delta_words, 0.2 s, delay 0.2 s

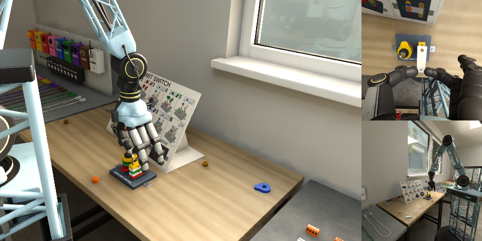R -135 513 850, 0 100 0, 72 0 -69, 13, tips 0 -20 158, 30 96 176, 0 15 160, -30 96 176. Camera 636, 1 43 90, 100 -3 0

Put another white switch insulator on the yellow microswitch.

R down 14 tipaway 0 close 13t500505498i500500500m500494497r500500500
